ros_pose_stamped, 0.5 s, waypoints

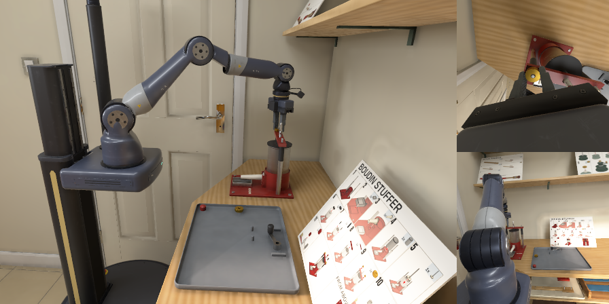R 649 189 237, 0 1 -100, 53 -85 -1, 29. Base. Camera 506 -1006 546, -5 94 -33, 100 6 2
pose: {position: {x: 0.6494, y: 0.1892, z: 0.2375}, orientation: {x: -0.961, y: -0.276, z: -0.001, w: 0.003}}
gripper: {position: 0.0287}
base: {forward: 0.0000, left: 0.0000, turn_left: 0.000}

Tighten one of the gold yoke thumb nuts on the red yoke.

pose: {position: {x: 0.6495, y: 0.1894, z: 0.2374}, orientation: {x: -0.961, y: -0.276, z: -0.001, w: 0.003}}
gripper: {position: 0.0427}
base: {forward: -0.0002, left: -0.0001, turn_left: 0.000}
